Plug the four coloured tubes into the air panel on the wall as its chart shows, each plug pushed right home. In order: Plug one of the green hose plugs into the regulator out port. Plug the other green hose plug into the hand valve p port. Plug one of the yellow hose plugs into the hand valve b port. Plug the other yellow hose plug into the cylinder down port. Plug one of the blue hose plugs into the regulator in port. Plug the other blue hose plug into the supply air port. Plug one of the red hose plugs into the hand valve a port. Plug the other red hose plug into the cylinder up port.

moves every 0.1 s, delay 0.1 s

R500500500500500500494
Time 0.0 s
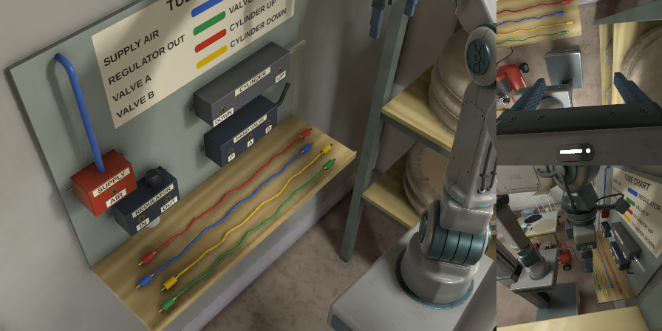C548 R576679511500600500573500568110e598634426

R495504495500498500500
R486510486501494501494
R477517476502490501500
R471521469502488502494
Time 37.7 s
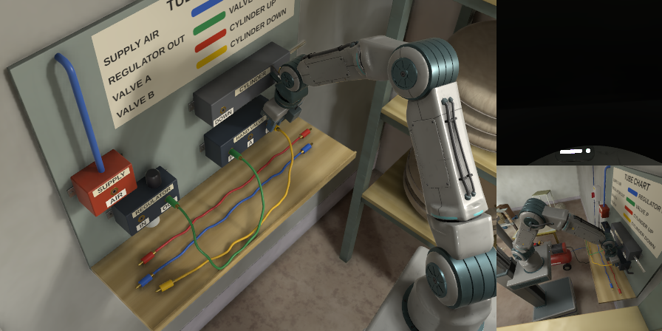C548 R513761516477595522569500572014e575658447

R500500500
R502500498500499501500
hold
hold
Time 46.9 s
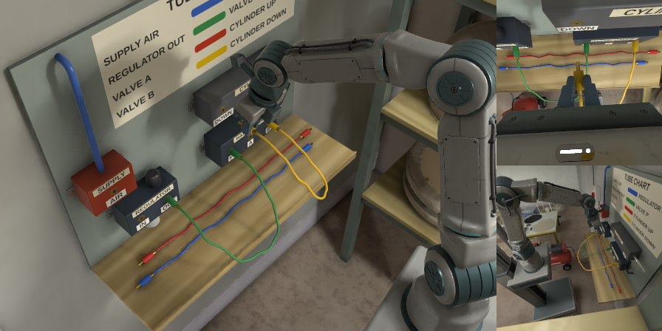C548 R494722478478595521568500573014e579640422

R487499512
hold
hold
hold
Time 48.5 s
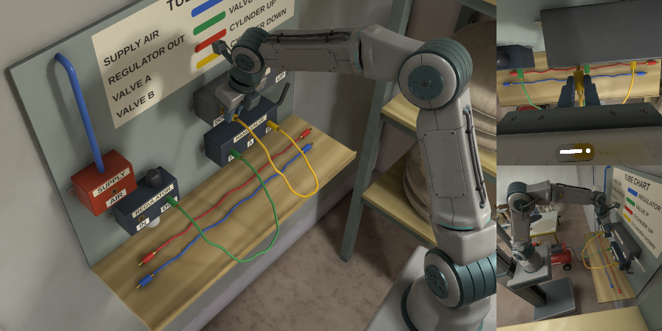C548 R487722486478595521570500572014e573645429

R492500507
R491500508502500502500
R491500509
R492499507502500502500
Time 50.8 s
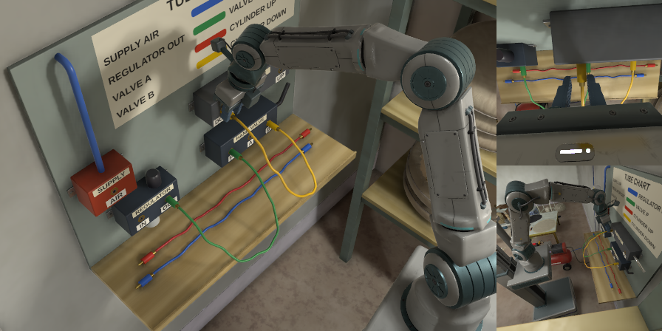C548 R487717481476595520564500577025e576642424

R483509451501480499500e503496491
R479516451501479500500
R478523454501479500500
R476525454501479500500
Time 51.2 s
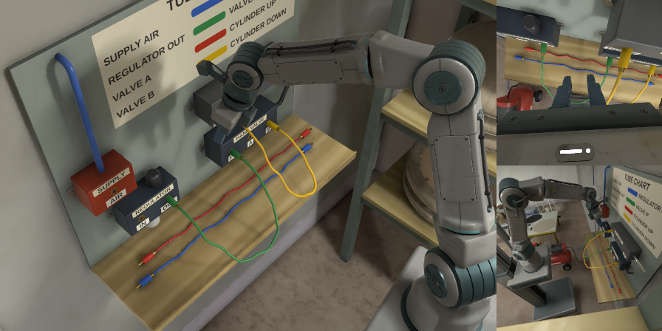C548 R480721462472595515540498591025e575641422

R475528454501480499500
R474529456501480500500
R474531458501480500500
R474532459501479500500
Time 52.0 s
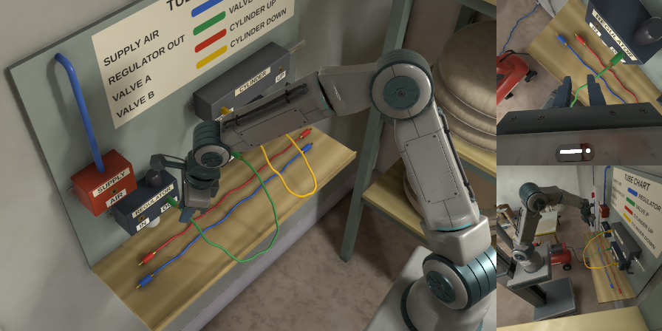C548 R459746428468595500483494598025e556653430

R475538479501480501500
R475539484501480501500
R476540489501479501500
R476540493501479501500
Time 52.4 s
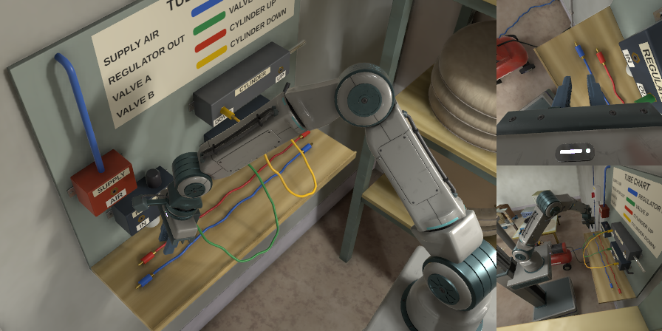C548 R449761420468594492456492589025e543666437

R477540496501480501500
R479538497501482501500
R482532498500485501500
R486524499500488501500
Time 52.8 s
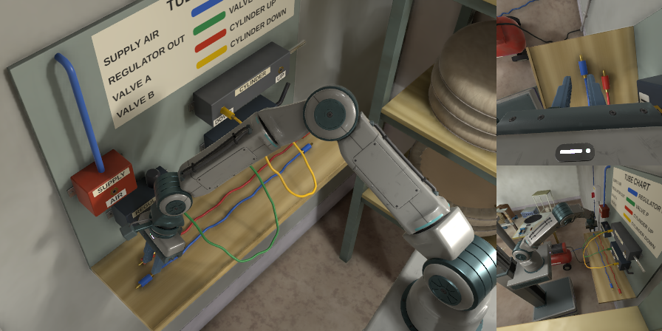C548 R440778418470594485433491574025e533683442

R493513500
hold
hold
hold
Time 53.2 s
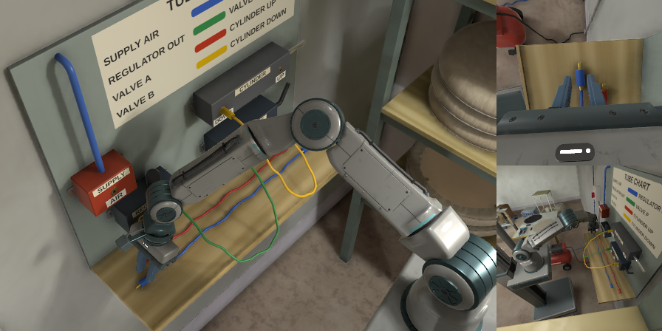C548 R437782418471594483428490568025e531687443

R498505501
R498510501501501501500
R498513501
R499513501
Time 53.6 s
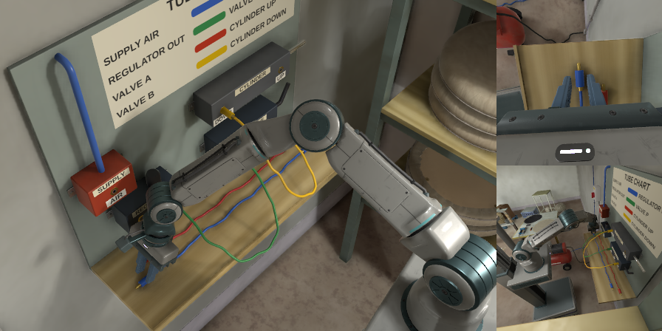C548 R436785418470594484428489569025e530688443

R499512502
R499510501
R500507500
R500505500
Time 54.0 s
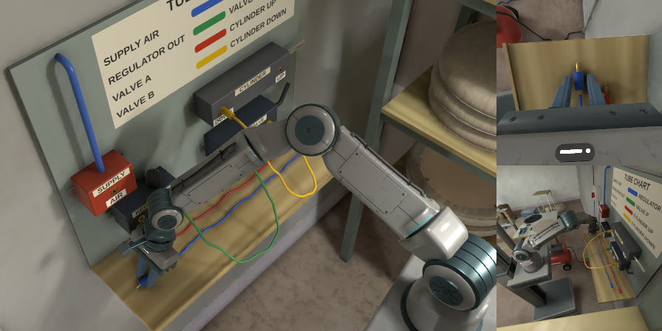C548 R436789419470594484428489569025e529691443

hold
hold
R500501500500500500475
hold
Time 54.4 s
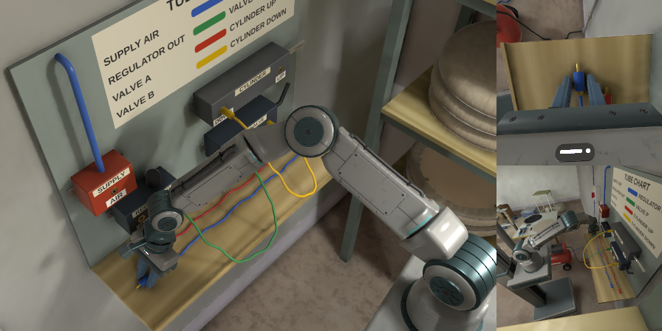C548 R436790419470594484428489569025e529691443

hold
R500501500
hold
hold
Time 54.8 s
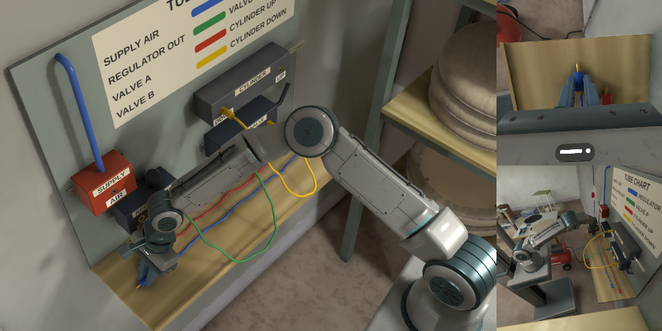C548 R436790419470594484428489569014e529691443

hold
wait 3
R501495500499505500500
R502488501499511500500
R503482501499516500500e505480492
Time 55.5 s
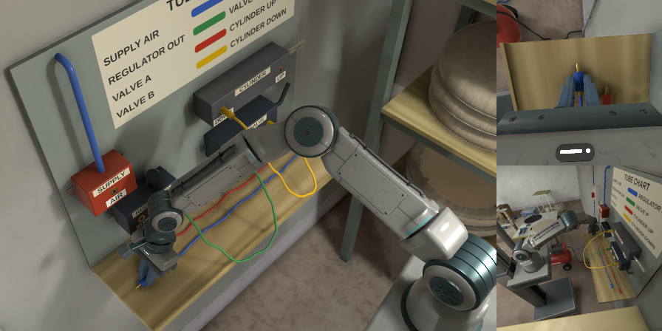C548 R436789419470594485432490572014e529688441

R505481502499518499500e506477489
R506483504499519499500e506476487
R506483504499520499500
R507484505499520499500
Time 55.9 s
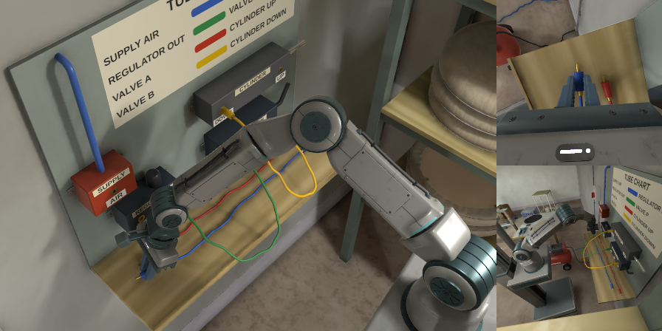C548 R438782420467594492452491587014e532679436

R506484505499520499500
R506485506499520500500
R506485505499519500500
R507486506499519499500
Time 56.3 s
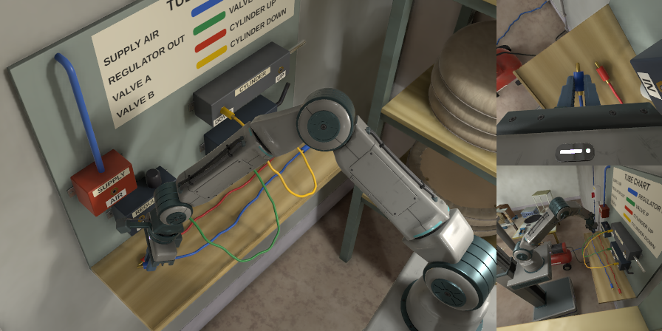C548 R441776422467594499479493597014e533670429

R507486506499520499500
R506487506499520500500
R506486505499520500500
R506487506499520500500
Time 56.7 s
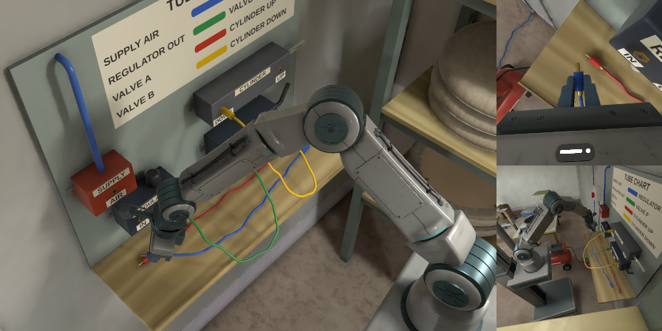C548 R443770424468594507506495600014e535664422

R505487507499520500500
R504488507499520500500
R504488507499520500500
R504489507499519501500
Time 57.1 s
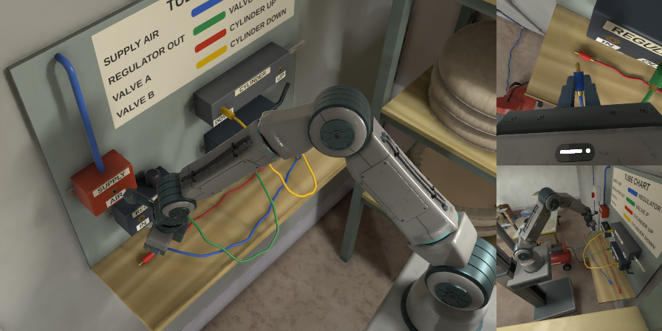C548 R445765427471595514534497594014e536660416

R502489508499519501500
R500490510499519501500
R498492510499518500500e497501496
R495495509499515500500
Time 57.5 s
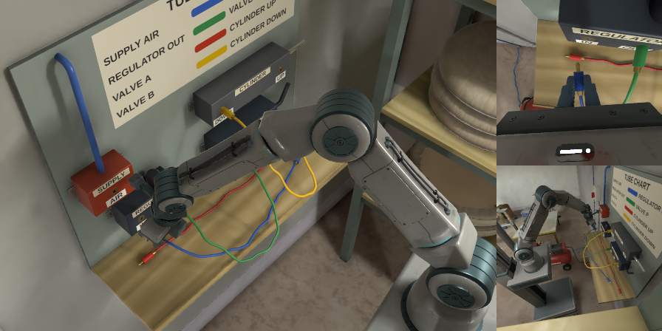C548 R446761430474595520558499581014e536659413

R494497509499511500500
R496499505500506501500
hold
hold
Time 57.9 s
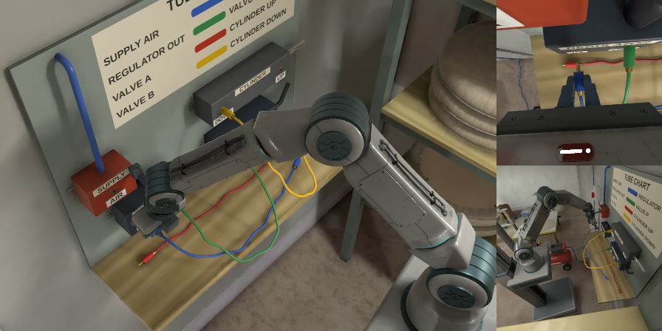C548 R444760433477595523569500573014e534660412

hold
R496501502499501500500
R493501505499502499500
R492501507
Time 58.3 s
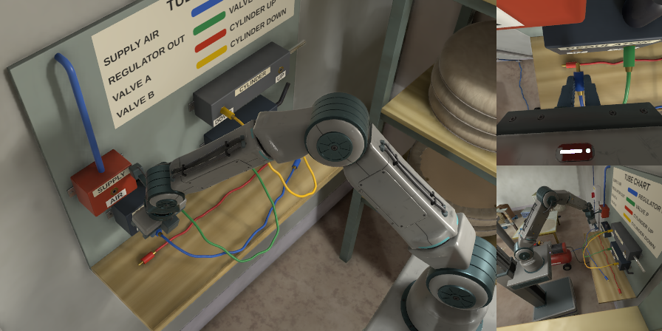C548 R443760433477595522569500572014e533661413

R493501506
R494499506
R494500506
R494500507500500501500
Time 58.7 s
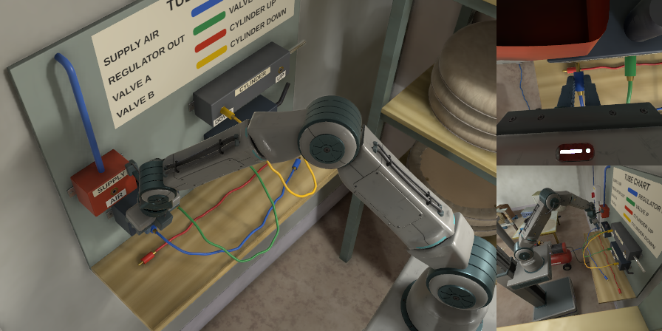C548 R440760436478595522570500571014e531664414

R493500507
R493499508501500502500
R493499509
R492499510502500502500
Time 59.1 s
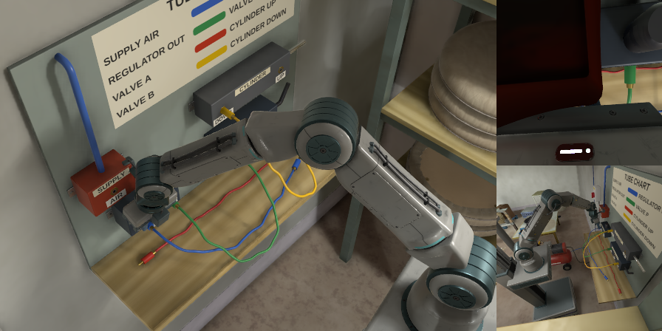C548 R439760438478595522570500571014e530665415

R492499510
R493499509
R493499510502500503500
hold
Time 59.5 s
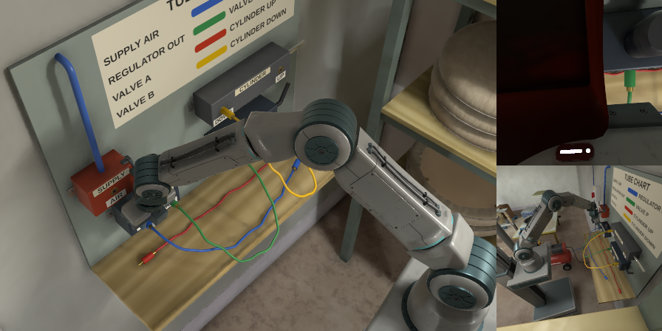C548 R438760438478595522570500572014e530666416

hold
R496499506502501502500
R498500503501501501500
R500500500
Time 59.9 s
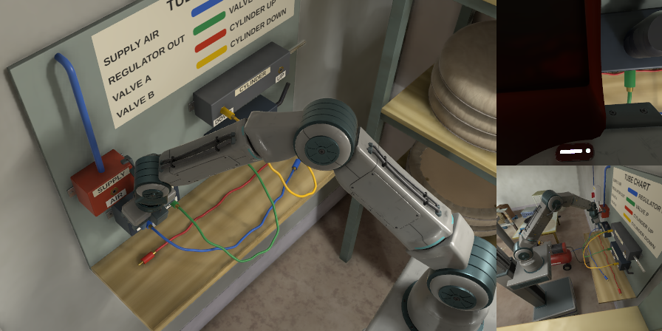C548 R438760438477595522570500572014e530666416

R501500498500501500500
hold
hold
R501500499500500500500
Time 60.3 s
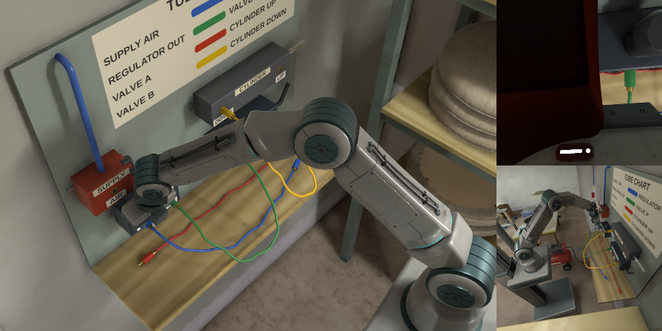C548 R438760438477595522570500571014e530665415

hold
R501500499500500500511
hold
hold
hold
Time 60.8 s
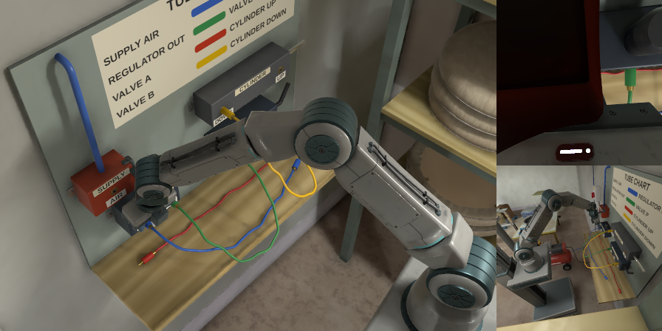C548 R438760438477595522570500571025e530665415

R500499499500499499500
R503494496499496497500
R505490491499491495500
R505489486498487492500
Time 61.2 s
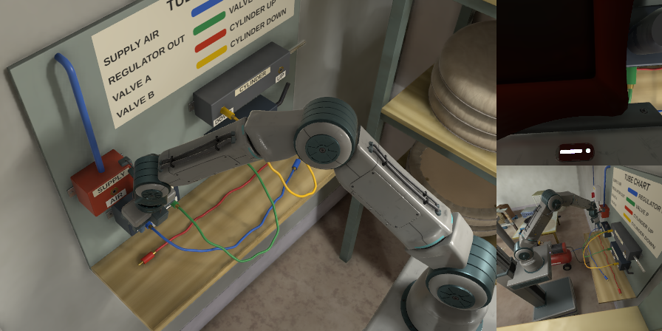C548 R439758436479596520565498576025e531664416

R504493481498485490500
R502499480498484489500
R501502479499483489500
R501504480499483489500
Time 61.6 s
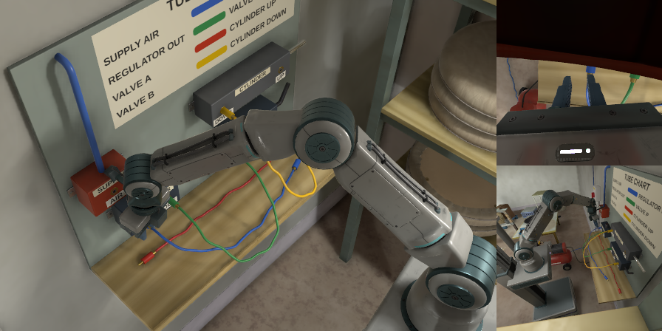C548 R440757428490598514546492588025e529667416

R500507481500483489500
R500509483501483489500
R499510486501484489500
R499511489502484489500
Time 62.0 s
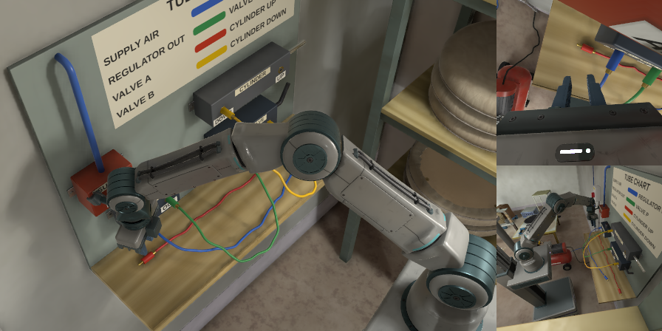C548 R440760421502599514522486597025e523673414

R499512492503484488500
R499513494504484488500
R498514497504484489500
R498515500504484489500
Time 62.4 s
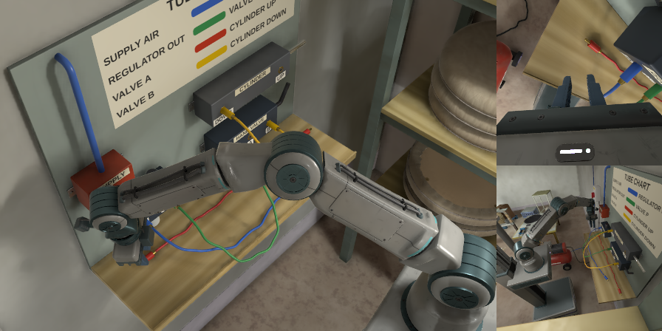C548 R440765418514597520497480598025e516683410

R497514502505484489500
R496514504507484489500
R495514505507485490500
R495515507508485490500
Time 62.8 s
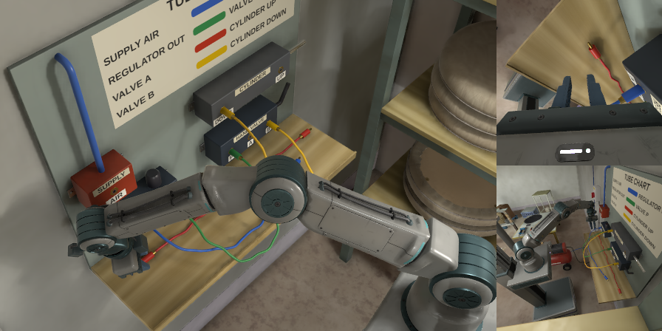C548 R438771420523592532472475593025e509693405

R495515508508485490500
R494515509509485490500
R493515510509485491500
R493515511510485492500
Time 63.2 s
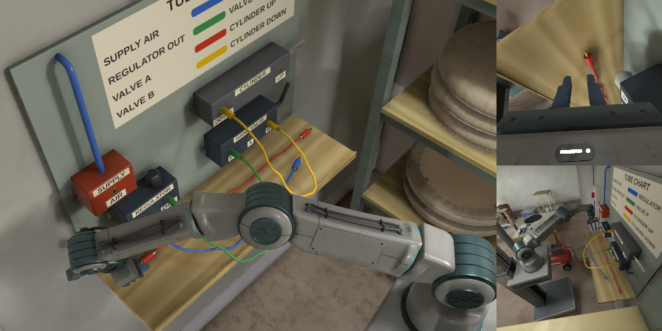C548 R436778423527583548449470581025e505705399

R493513511510486493500
R494511509509488495500
R496509507507491496500
hold
